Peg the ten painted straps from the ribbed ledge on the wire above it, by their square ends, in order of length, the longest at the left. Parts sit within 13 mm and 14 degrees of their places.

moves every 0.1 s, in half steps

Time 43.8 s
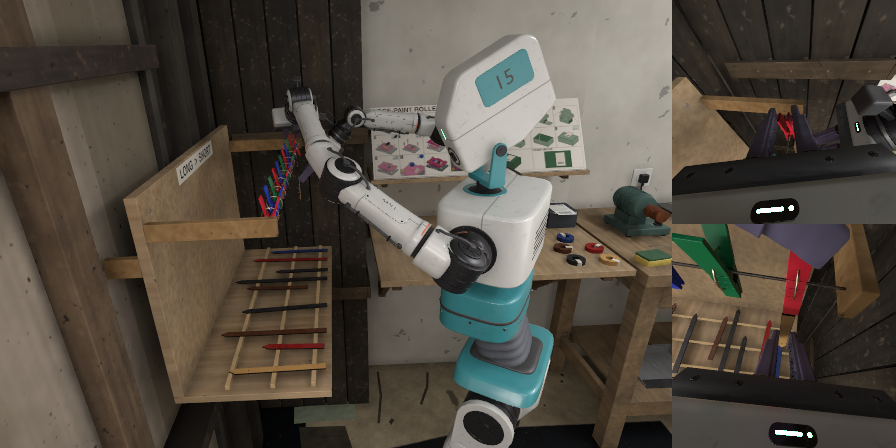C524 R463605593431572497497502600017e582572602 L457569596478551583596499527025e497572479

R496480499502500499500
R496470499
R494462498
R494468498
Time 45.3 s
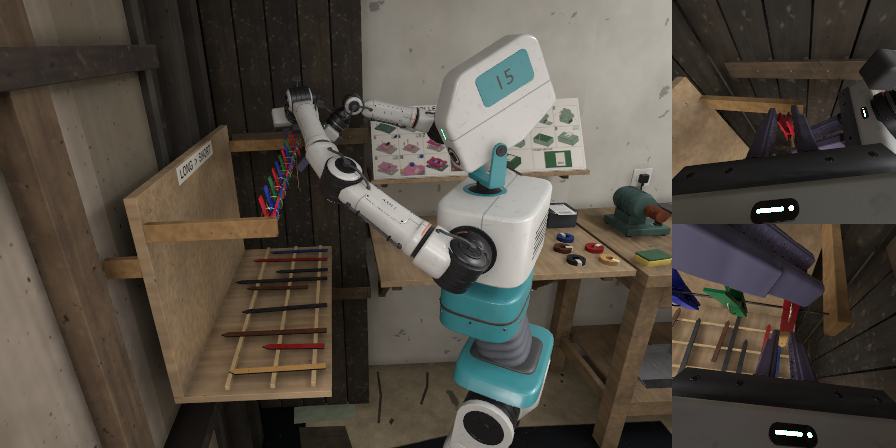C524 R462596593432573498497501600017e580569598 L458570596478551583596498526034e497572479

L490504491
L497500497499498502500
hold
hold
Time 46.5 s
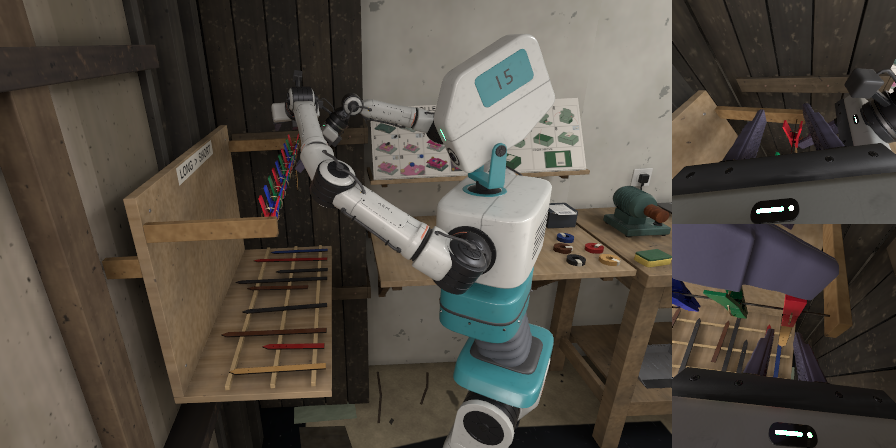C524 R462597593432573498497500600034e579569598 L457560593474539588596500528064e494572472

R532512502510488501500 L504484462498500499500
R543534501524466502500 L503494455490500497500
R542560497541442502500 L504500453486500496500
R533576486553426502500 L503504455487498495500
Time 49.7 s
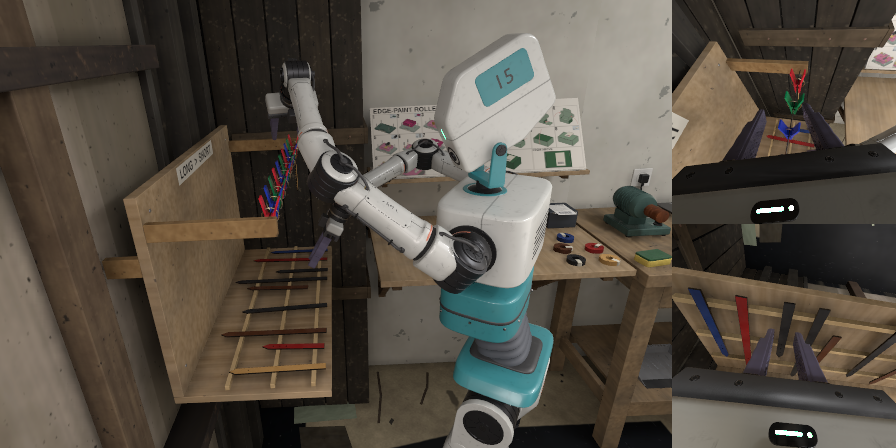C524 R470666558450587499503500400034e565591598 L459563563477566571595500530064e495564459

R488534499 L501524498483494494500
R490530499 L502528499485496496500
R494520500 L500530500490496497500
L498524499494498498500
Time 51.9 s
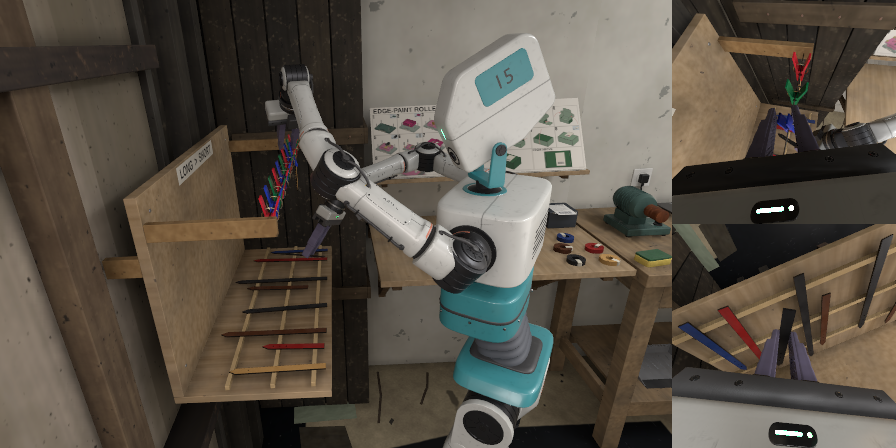C524 R467657558447583484460458419017e568593602 L458571563478574564594499533026e496564464

R494428500426572497500e537496530
R494428500426572499500e535488526
R491424502426574499500
R491422502426574497500
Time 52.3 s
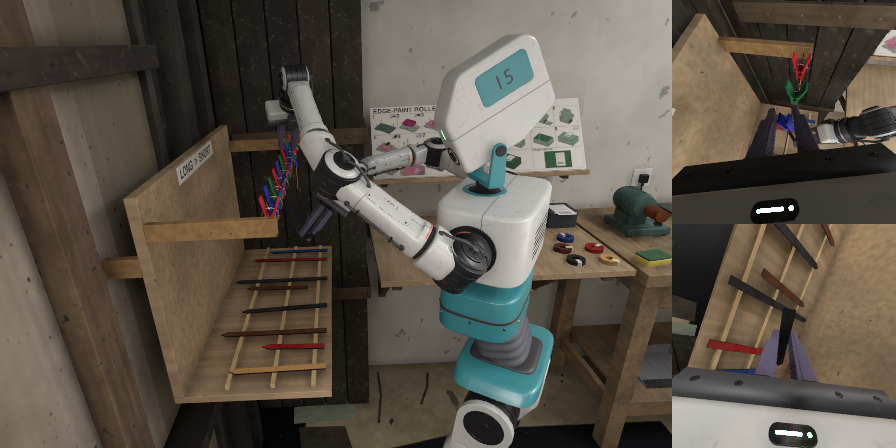C524 R465641559435571473430430484017e576591608 L458571563478574564594499533026e496564464

R493426502428572498500
R493428502430568498500
R493434502434566499500
R493438502436564498500
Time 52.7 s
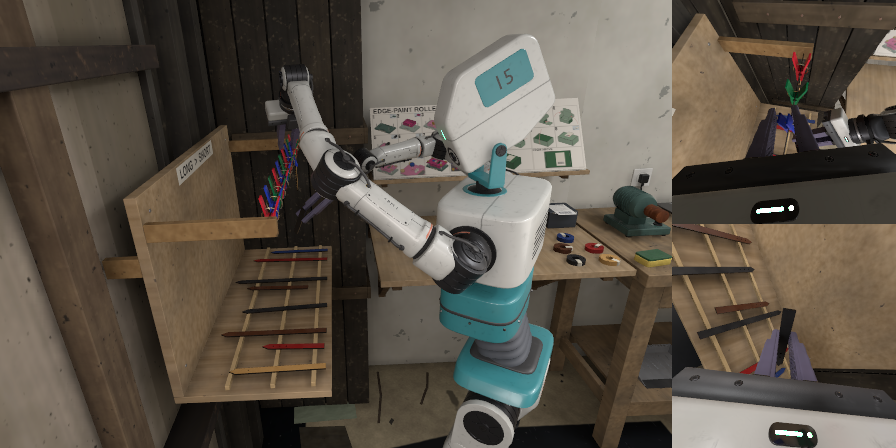C524 R464626559422558477440441554017e582586610 L458571563478574564594499533026e496564464

R494442500436564498500e506494502
R493442502435566497500e488532505
R493444504434566499500e479538501
R493446504440560501500
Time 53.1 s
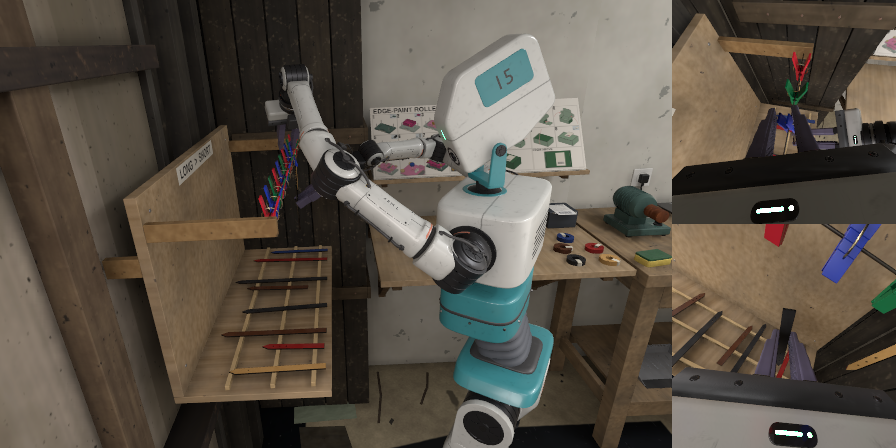C524 R462613560414551490477479595017e581589610 L458571563478574564594499533026e496564464

R495452503451548499500
R496464501469530500500
R496476499484516500500
R498488499
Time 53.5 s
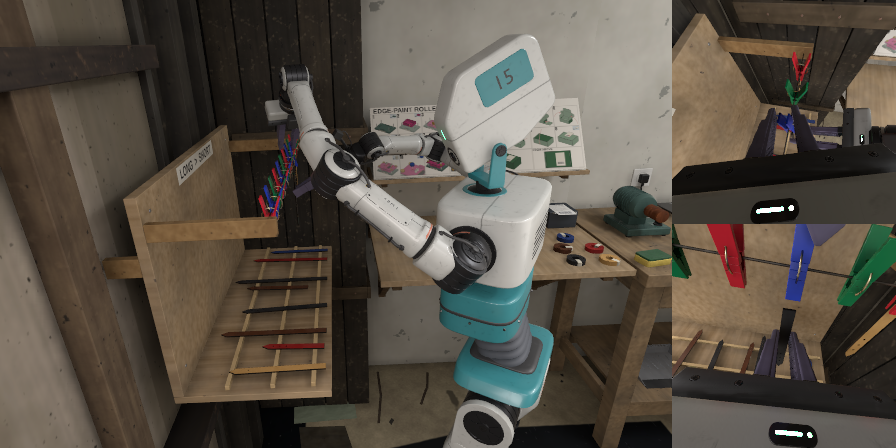C524 R461605560413550498497500600017e578587607 L458571563478574564594499533026e496564464

R500498500498502499500
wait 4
R501500498
hold
hold
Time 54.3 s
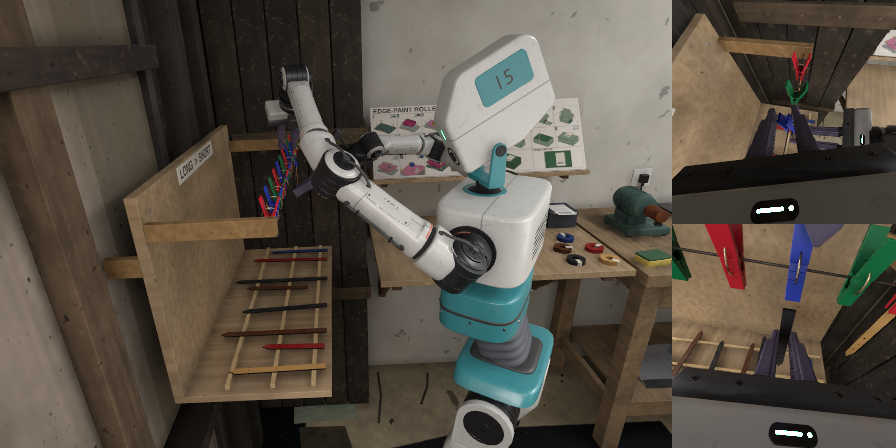C524 R462606560413550498497500600017e578587607 L458571563478574564594499533026e496564464

hold
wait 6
R498492499
R498482499
R498468499
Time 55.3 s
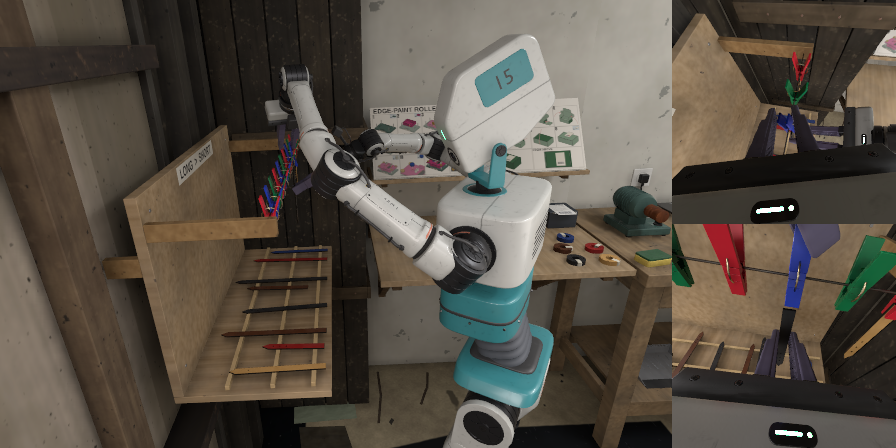C524 R461603560413550498497500600017e578586607 L458571563478574564594499533026e496564464

R496460499
R496466499
R498480499
hold
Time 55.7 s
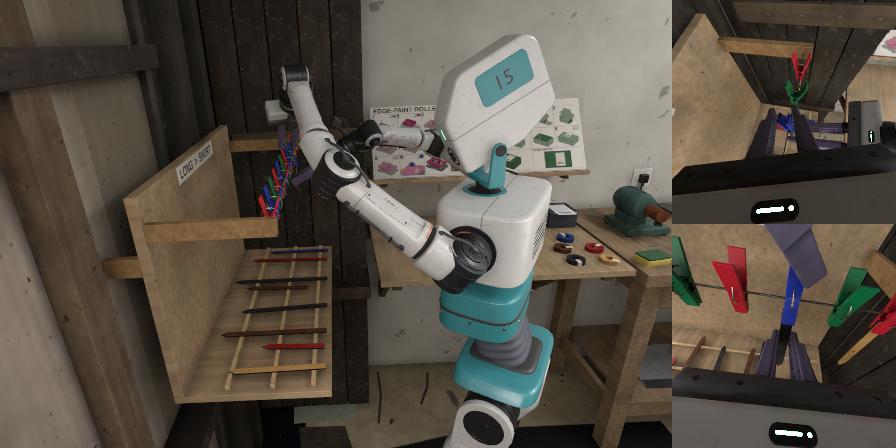C524 R461597560413550498497500600017e577583605 L458571563478574564594499533026e496564464

R500498500
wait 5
R498500499 L501506498498498501538
L502506499
R498500499 L505506497
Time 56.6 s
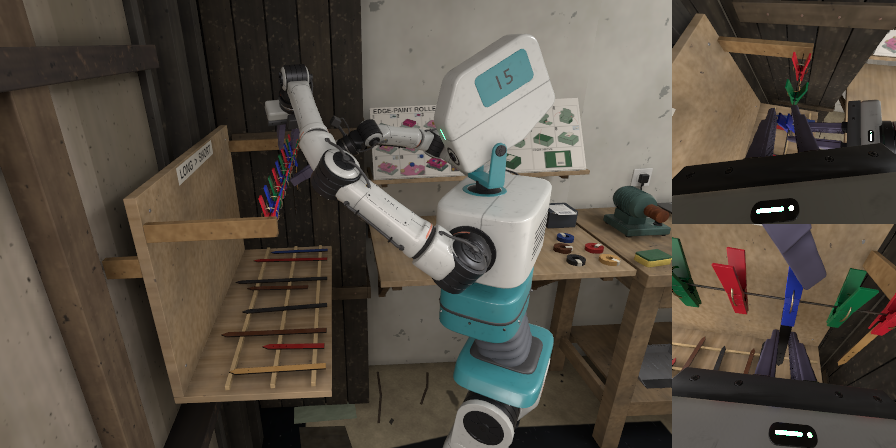C524 R460597560413550498497500600017e577583605 L458571563478574564594499533026e496564464

L507506498
hold
hold
hold
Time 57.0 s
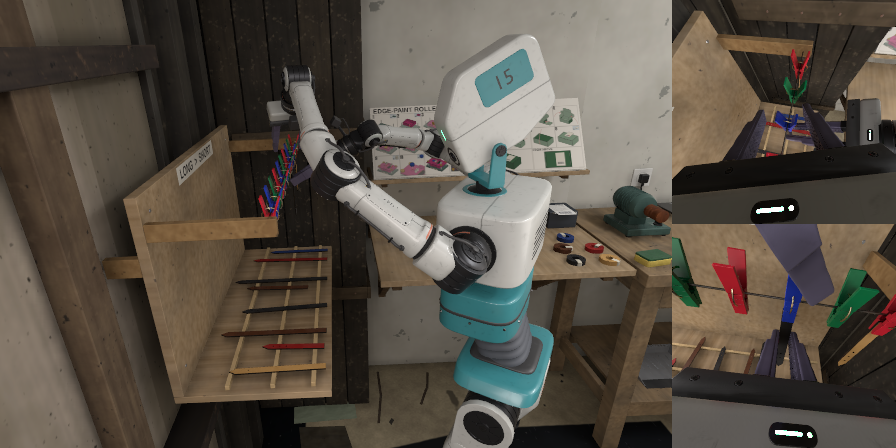C524 R460597560413549498497500600017e577583605 L459571563478575563594500534064e496564463

hold
hold
R500500500500500500517 L500496500
L499492502504500501500
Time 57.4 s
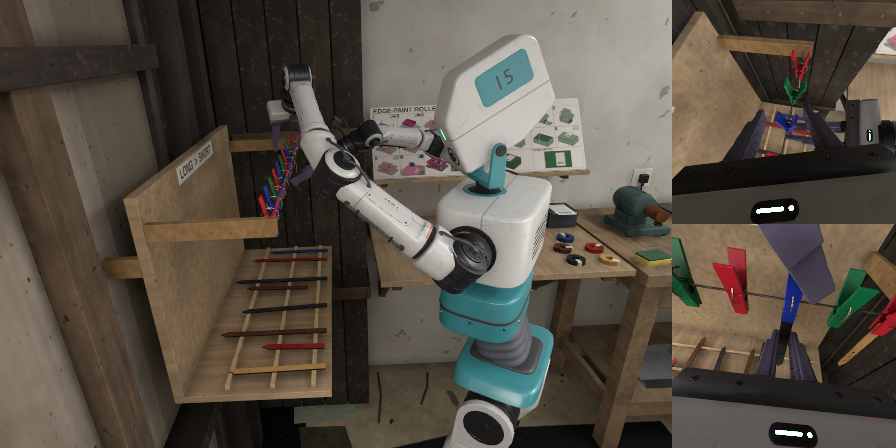C524 R460597560413549498497500600017e577583605 L459571563477574563594500534064e496564463

L501484502507502504500
L500478500509500504500
L500474500512500503500
R502500501501500498500 L498474499514500504500
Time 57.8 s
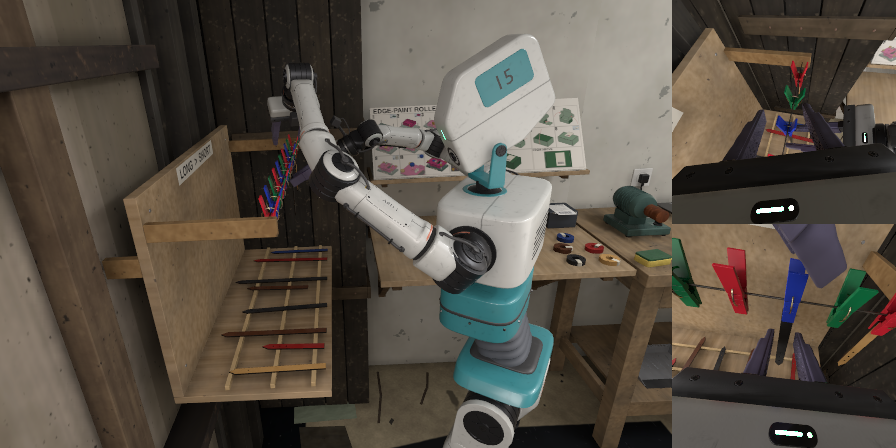C524 R460597560413550498497500600034e577583605 L459566563476569569594500534064e495564460

R514504502504498499500 L499472498513500505500
R531512502510490501500 L500472494513500505500
R545536503529470499500 L502476486511502505500
R549560501548450498500 L501482480508502502500
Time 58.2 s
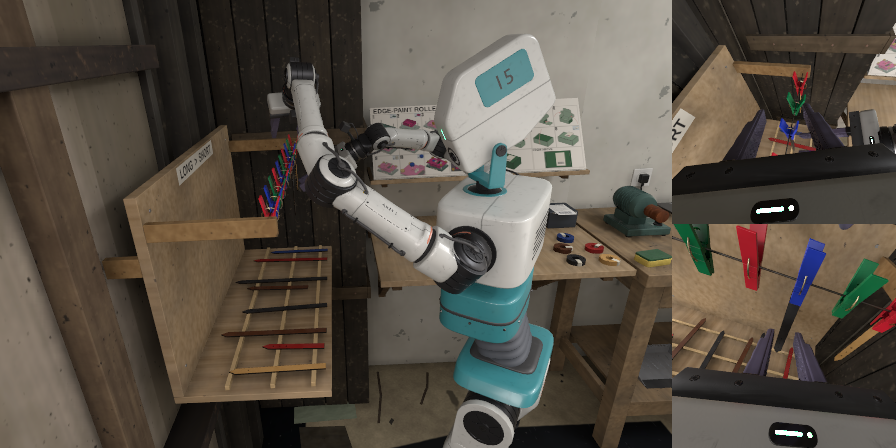C524 R468602560414551492482484597034e582585609 L459560561473561574594500533064e493565454

R537576491562436500500e539524531 L500492475502502501500
R522578479572428500500 L501500471
R509578467576424501500 L500504469498502499500
R498576460577424499500 L500506467497504497500
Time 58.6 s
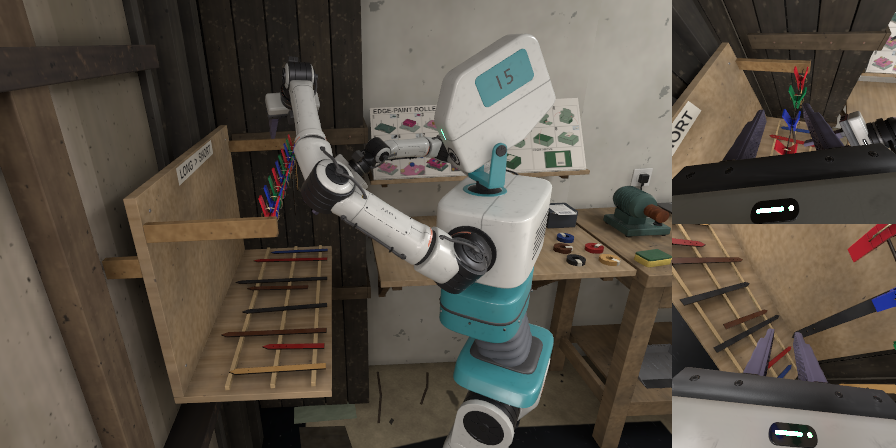C524 R472619555423559477439441553034e586589613 L459560554475562575595500532064e492566448

R489574456577424499500 L500506469
R485574455577424499500 L499506471496502499500
R483576456574424501500 L501506473496502499500
R480578458574424501500 L501506480496502499500
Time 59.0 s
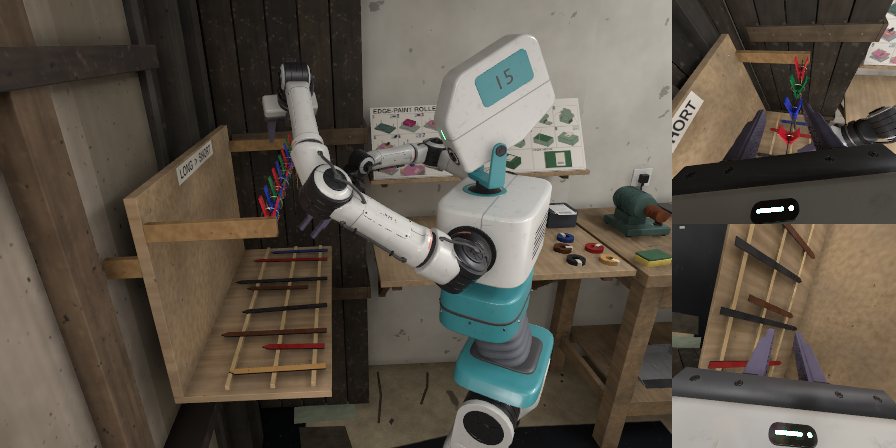C524 R468636545437574475430433475034e574591606 L459561548477564574595500530064e491567444

R478580459576426501500 L502504486
R479580463576426501500 L500502492
R478576465574426501500
R478572467572428502500
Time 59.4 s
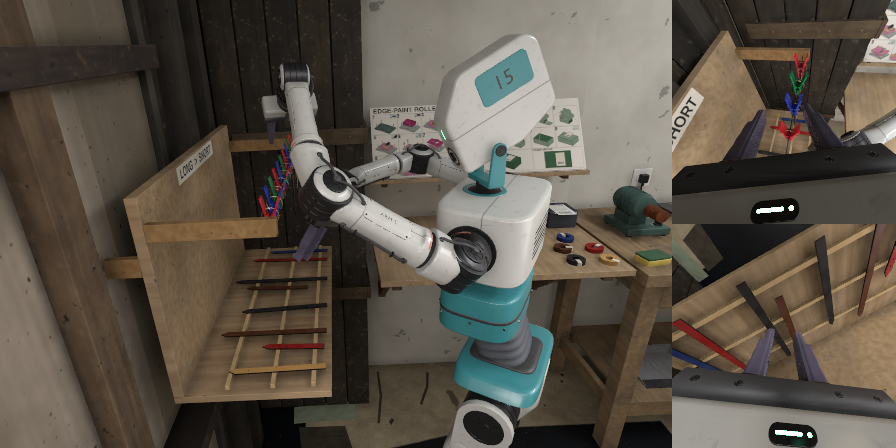C524 R463653537448585488464466413034e560592592 L459562547477564573595500530064e491567443

R479564470564436502500
R482552475551448501500
R488536482535466501500
R490524489518482501500 L500500500
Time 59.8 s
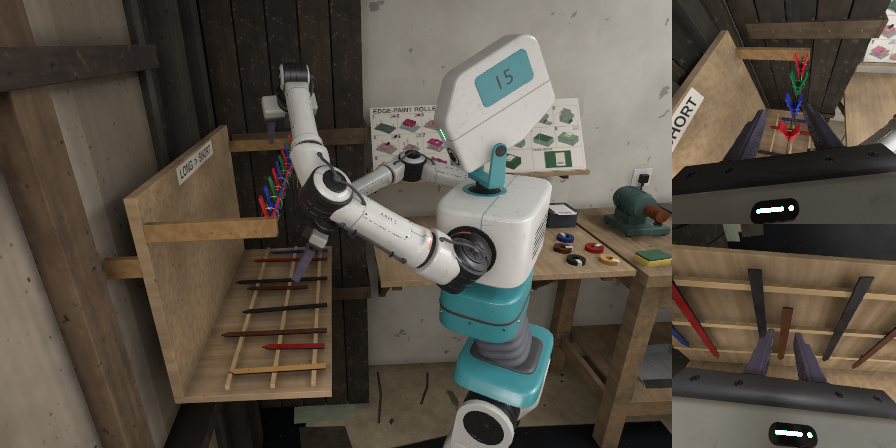C524 R460664532450587500496498400034e552594579 L459562547477564573595500530064e491567443

R495512497
R498504499502498501500
hold
hold
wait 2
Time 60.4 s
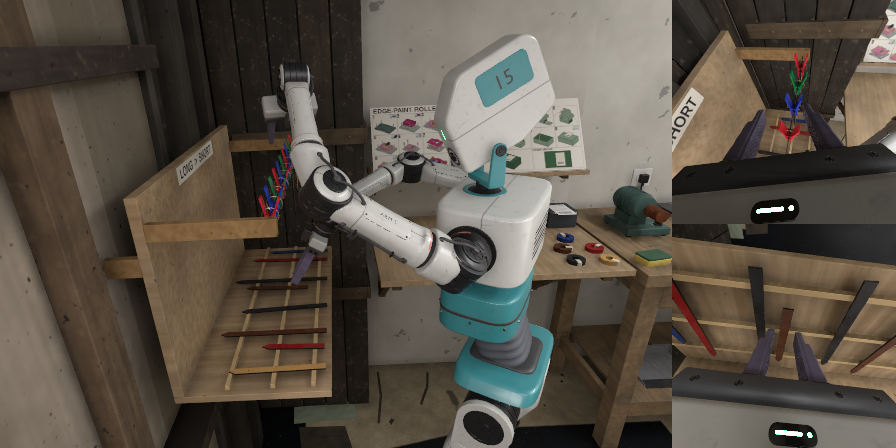C524 R459665532450587501498500400034e551595578 L459562547477564573595500530064e491567443

hold
hold
R496506501 L501506498496500499500e504492501
R492516500 L501512498493498496500
R490528499 L502518499489496495500
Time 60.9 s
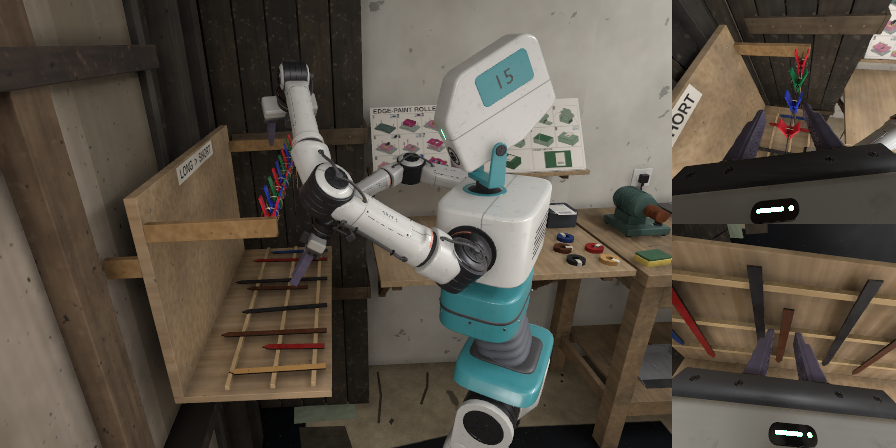C524 R458667532450587501498500400034e551596577 L459564546477567570595500531064e492566443

R488536499 L501524498483496495500
R488530499 L500528500485496496500
R494518500 L502530501489496495500
R498508499 L500526500
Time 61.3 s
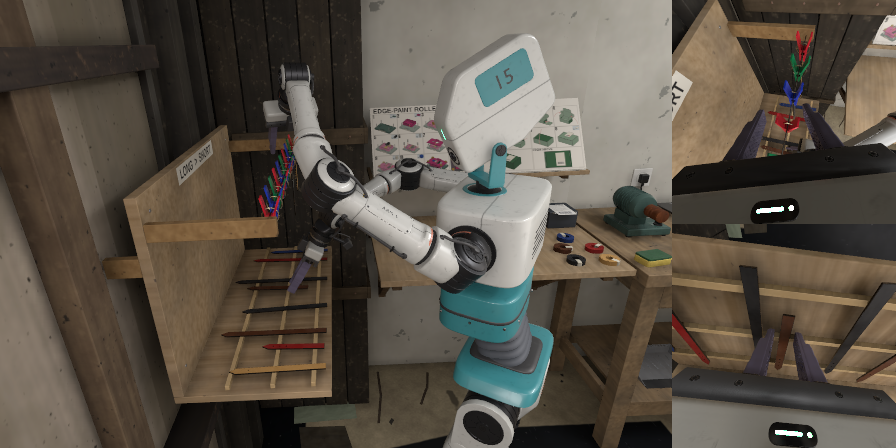C524 R456672532450587501498500400034e549600575 L460570546478575563594500534064e492565447

L500516500
R500500500 L500508500
hold
L500500500
hold
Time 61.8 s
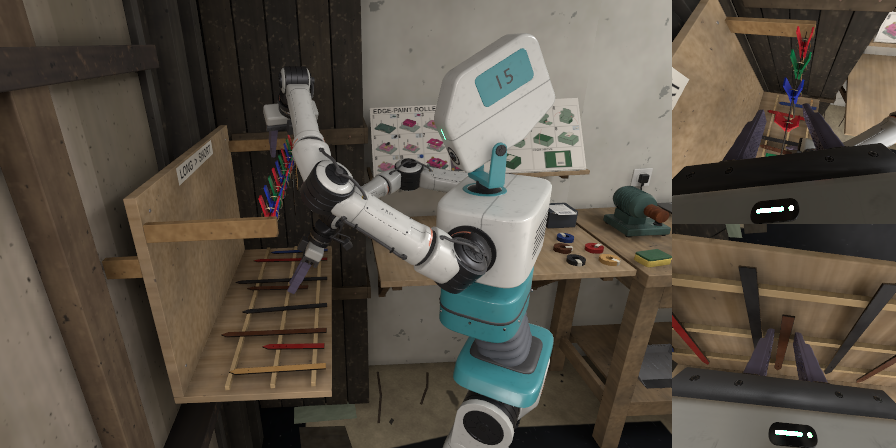C524 R456673532450587501498500400034e549600575 L459571546478575563594500534064e492566447

R500500500500500500466 L500500500500500500460
L498500499500500500460
L496500501500500500460
L496500501
L496500499500500500460
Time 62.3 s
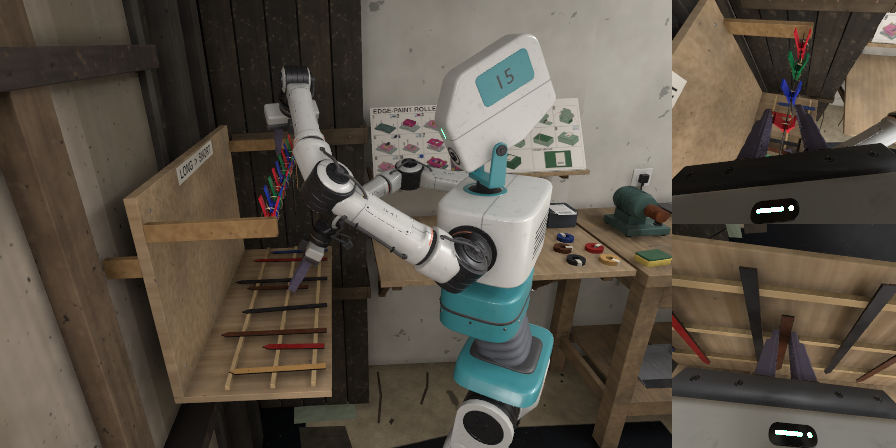C524 R457672532450586501498500400017e549600575 L459571547478575563594500534034e492566447

L485502494499498502472
R499498498
R500484500494506500500
R499468502485514500500
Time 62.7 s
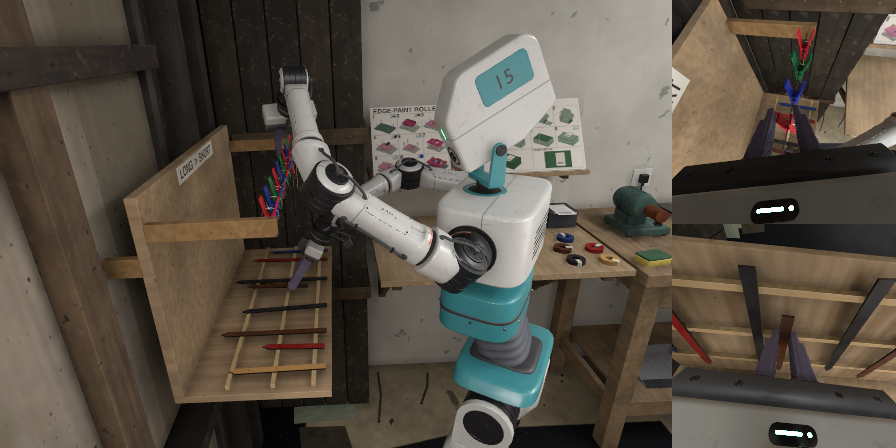C524 R456670532450586500495497400017e549599576 L459571547478574563594499534029e492566447

R503452505467532500500
R504440507449552499500e522482541
R508432510436564498500e530484551
R508430510428570498500e536490559
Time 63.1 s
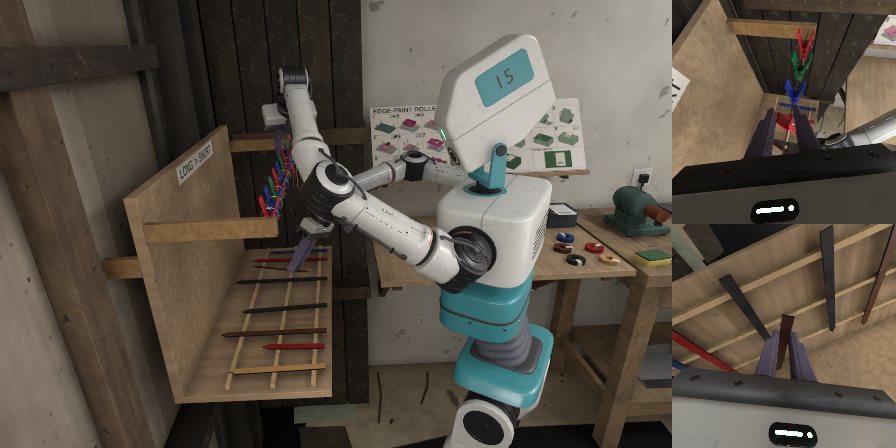C524 R458656534447584486457459419017e554596584 L459571547478574563594499534029e492566447

R507428512426574499500
R507424512426574499500
R507422512426572499500
R505420514426572499500
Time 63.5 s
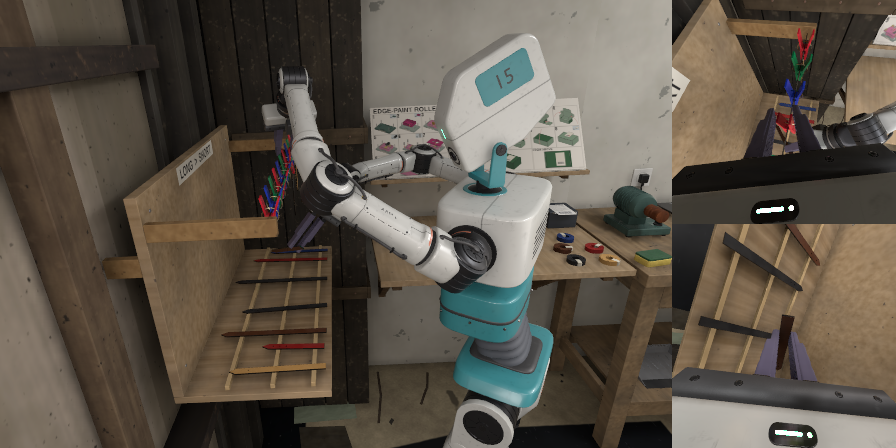C524 R460640537435572474429431486017e563594596 L459571547478574563594499534029e492566447

R505420514426574499500
R505420514428574500500
R505424514426574499500
R505426514426574499500
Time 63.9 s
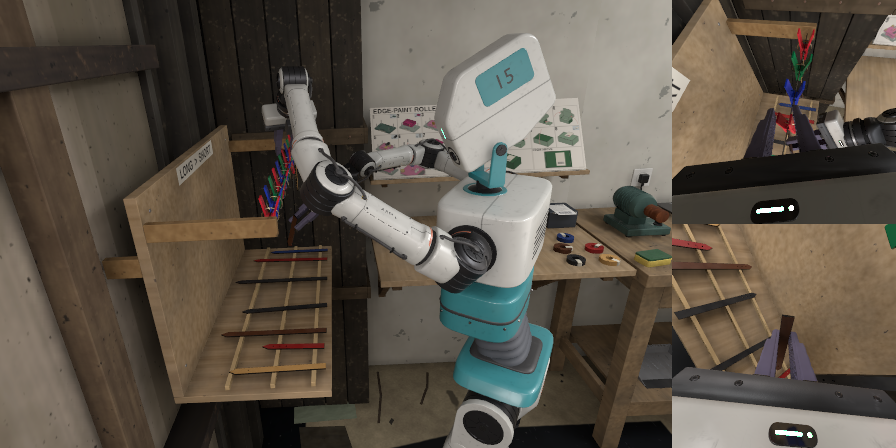C524 R461622540421558478443445561017e570591603 L459571547479574563594499534029e491566447

R504428516426574499500
R502432515426574499500
R503442511436564500500
R502450509449552499500
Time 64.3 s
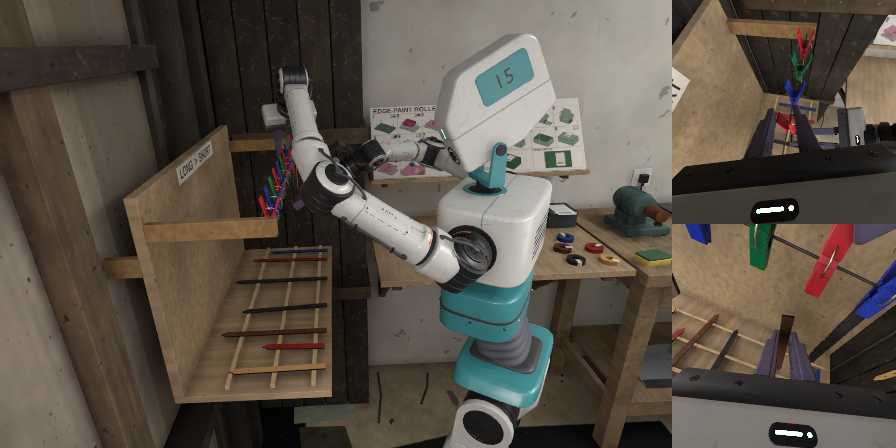C524 R462608543414550493484487598017e570590602 L459571547479574563594499534029e492566447

R500460506465536499500
R498472501482520499500
R498486501492508500500
hold
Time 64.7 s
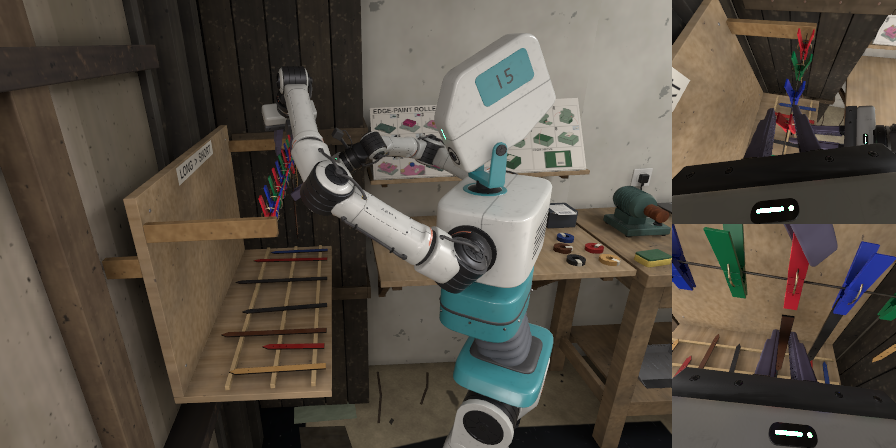C524 R462603544414550498498500600017e568587600 L459571547479574563594499534029e492566447

hold
hold
hold
hold
R499502498
hold
hold
hold
R498500499
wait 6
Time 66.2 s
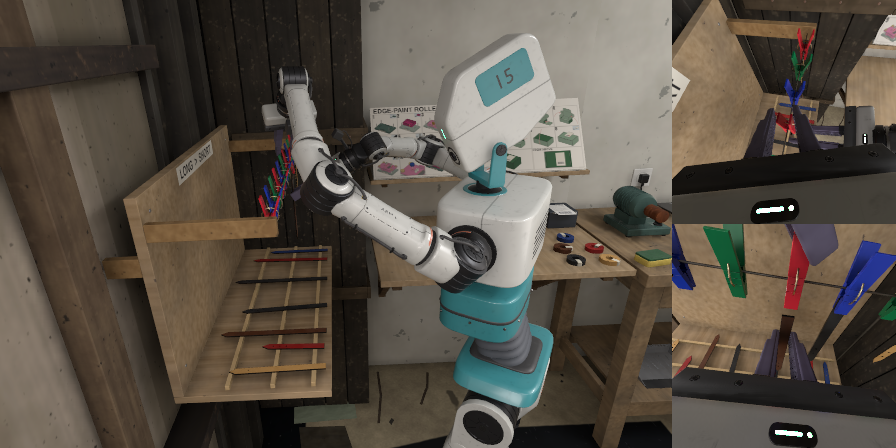C524 R462603543413550498498500600017e568588600 L459571547478574563594499534029e492566447

R498492499
R498482499e503482495
R496468499e502480492
R496462499e499482489
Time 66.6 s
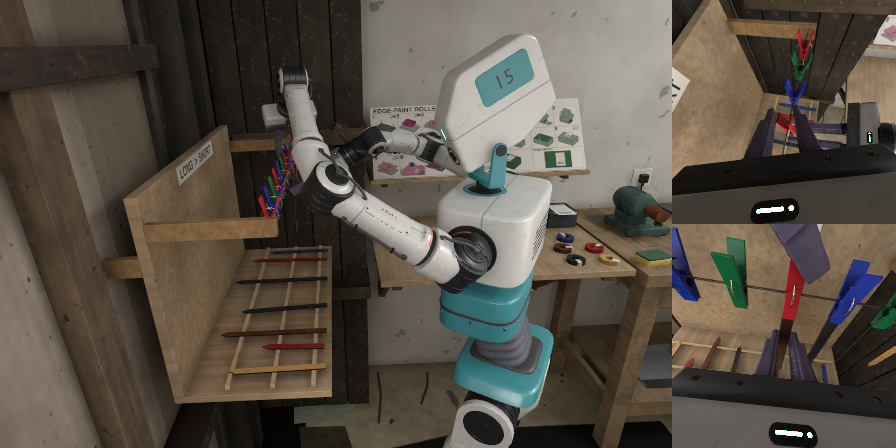C524 R462598543413550498497500600017e569585599 L459571547478574563594499534029e492566447

R496468499e500484492
R496480501
hold
R498498499
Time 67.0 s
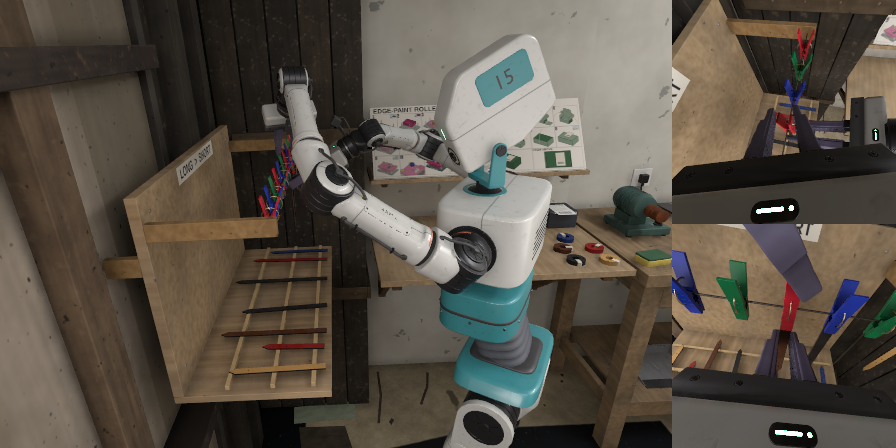C524 R461594543413550498498500600017e568582597 L459571547478574563594499534029e492566447

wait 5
L497504497498500501535
L499504498
R496502499 L501504498
L496500499
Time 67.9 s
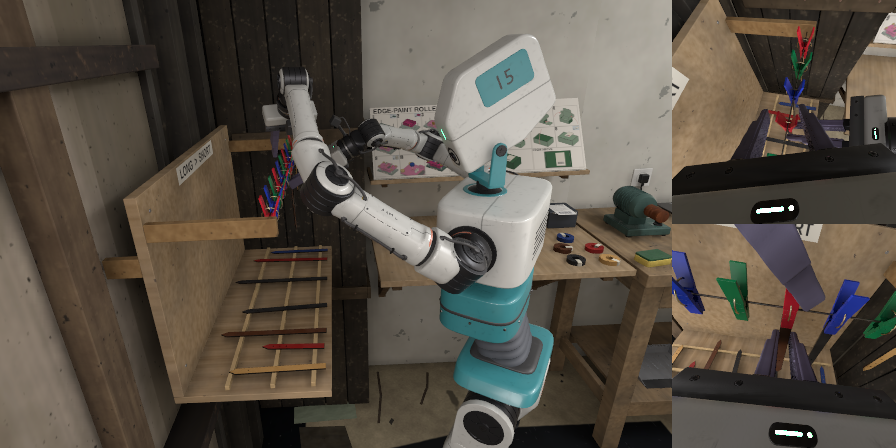C524 R461594543413550498498500600017e568583597 L459571546478575563594499534061e492566447

L506498502
hold
hold
hold
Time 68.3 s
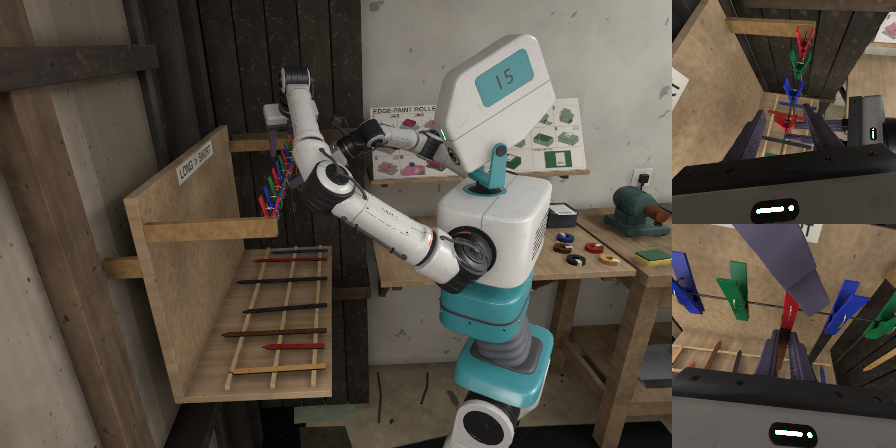C524 R461594543413550498498500600017e568583597 L460571547478575563594500534064e492566447

R500500500500500500517 L498494499501500502500
L500486500507500504500
L502470501515500504500
L503458497519502505500
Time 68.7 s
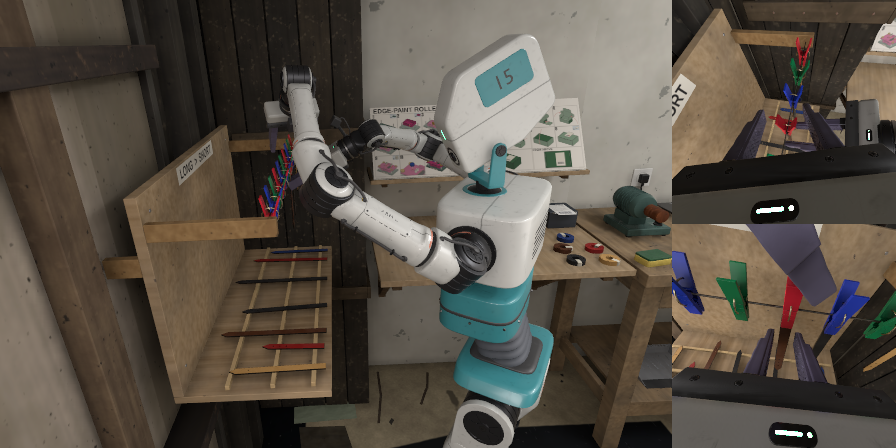C524 R461594543413550498498500600034e568583597 L460566547476569568594500533064e492566444

L507452489521504508500
R502502501 L517452484521508508500
R515506500502498499500 L523456475519512505500
R530516504507492496500 L529462468516514502500
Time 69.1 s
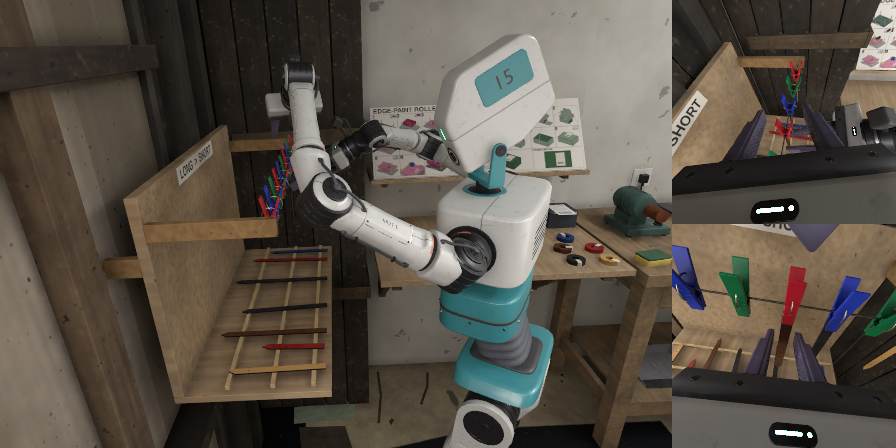C524 R463595543414550497496499600034e569583598 L464556542478557579596500527064e491568436

R550540513520480493500 L534468465514516502500
R564566525534468490500 L536470466512518501500
R570578539545456485500 L534472464510518501500
R573582552552448483500 L535474462510516501500
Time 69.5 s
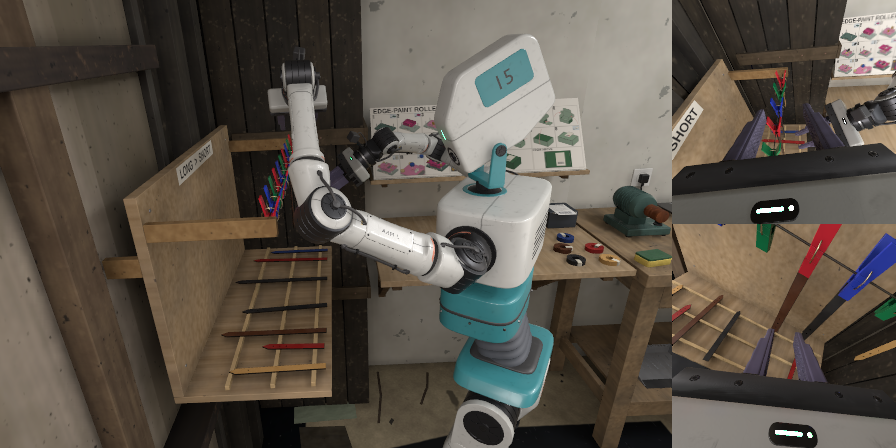C524 R477609550420559490469473591034e579587608 L471550534488549586599499514064e490572428

R574576563555444481500 L537474462510516501500e505510466
R573568569555444479500 L537472462508518500500
R573562575557444480500 L537474460508518500500
R574560581557444480500 L535476460510518501500
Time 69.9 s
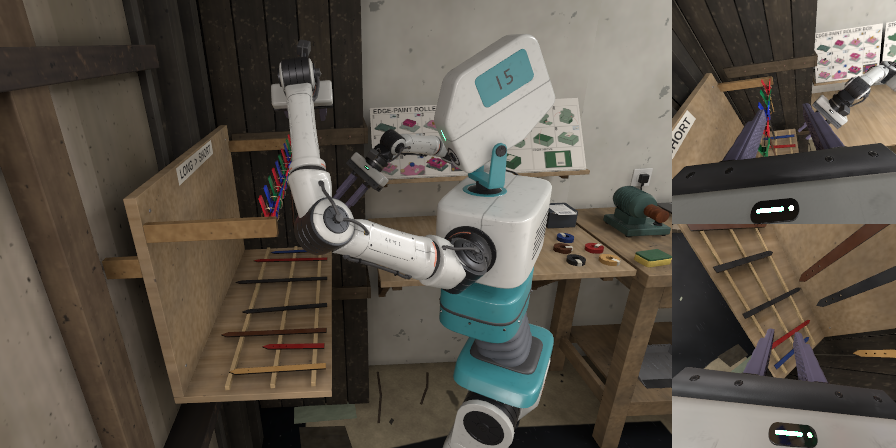C524 R493624566435575488432449552034e594592617 L479544525499542591600499502064e491575421

R573558583557444480500e557508521 L535474460510518501500
R571558585556444482500e552506516 L535474462508518500500
R571560583558444482500e550512515 L531478467508514500500
R569566582559444480500e544512512 L524482473506512500500
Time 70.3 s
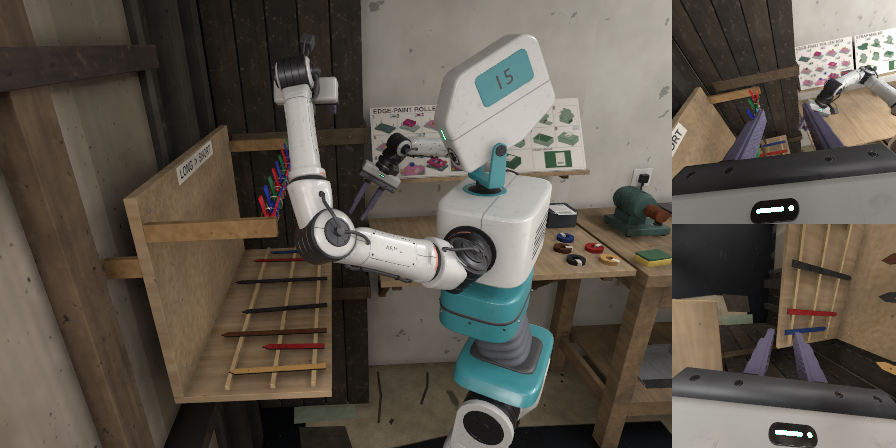C524 R509637584449586498414449495034e606595621 L486539517510536593599500490064e491578416

R568568580557444480500 L518488480504510501500
R567570577557444480500 L509494488
R568570574556444482500
R566568571556446482500 L502498499
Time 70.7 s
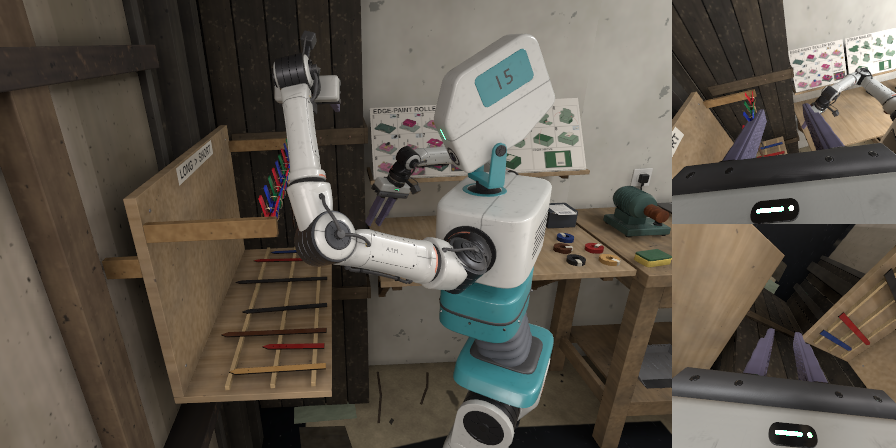C524 R524653601458589517422474442034e617599623 L488537515513535593599500486064e491578415

R557556565550454484500
R546544553539462485500
R529530539525476490500
R513522522514488495500
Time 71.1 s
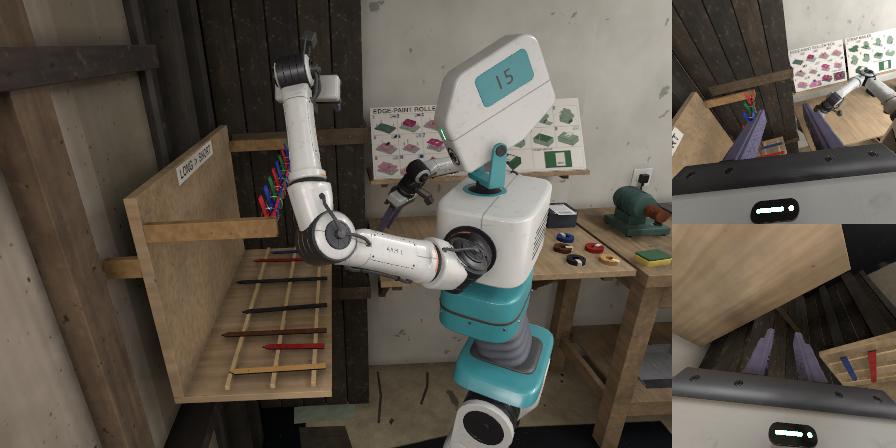C524 R533661611460587530438498422034e627603624 L488537515513535593599500486064e491578415

R504512509507494498500
hold
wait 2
R500500500
hold
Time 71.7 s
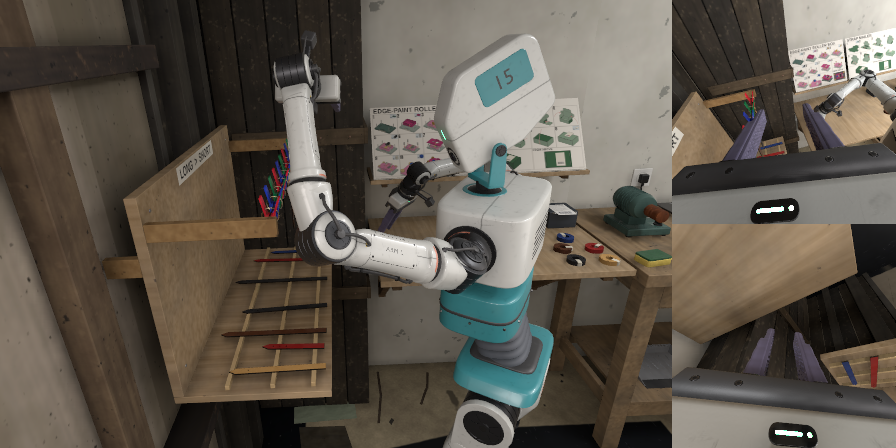C524 R533662612460587530439500420034e628604624 L488537515513535593599500486064e491578415

R502500501
hold
hold
hold
B500500503
